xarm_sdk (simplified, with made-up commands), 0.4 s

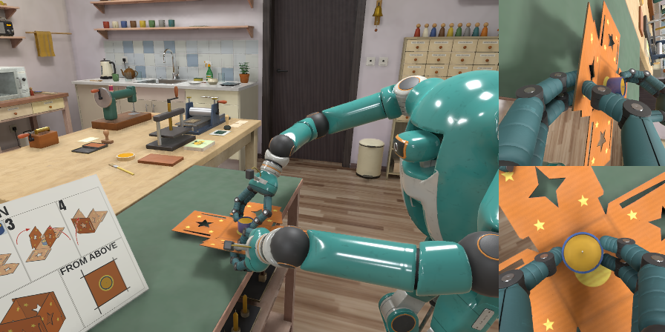R 593 -9 853, 46 41 -79, 67 -74 1, 38, tips 0 -28 146, 12 27 146, -12 28 146. L 618 147 857, 37 -77 -52, -16 -61 78, 0, tips 0 7 144, 12 -7 147, -12 -5 146. Base. Camera 631 859 1319, -5 -94 -33, -100 5 0
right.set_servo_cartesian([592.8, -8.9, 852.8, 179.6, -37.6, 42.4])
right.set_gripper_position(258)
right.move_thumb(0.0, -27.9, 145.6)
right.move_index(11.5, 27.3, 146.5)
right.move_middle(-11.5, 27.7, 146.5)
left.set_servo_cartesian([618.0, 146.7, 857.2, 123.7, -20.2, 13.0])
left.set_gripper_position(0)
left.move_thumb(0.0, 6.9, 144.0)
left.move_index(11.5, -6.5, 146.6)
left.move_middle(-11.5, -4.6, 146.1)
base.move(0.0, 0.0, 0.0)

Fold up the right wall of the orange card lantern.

right.set_servo_cartesian([592.7, -8.9, 853.2, 179.6, -37.6, 42.5])
right.set_gripper_position(160)
right.move_thumb(0.0, -17.1, 142.6)
right.move_index(11.5, 19.2, 144.9)
right.move_middle(-11.5, 19.5, 144.9)
left.set_servo_cartesian([643.7, 129.1, 875.7, 135.7, -26.3, -3.6])
left.set_gripper_position(1)
left.move_thumb(0.0, -19.8, 126.4)
left.move_index(11.5, 17.9, 132.4)
left.move_middle(-11.5, 16.6, 133.2)
base.move(0.1, 0.1, 0.0)
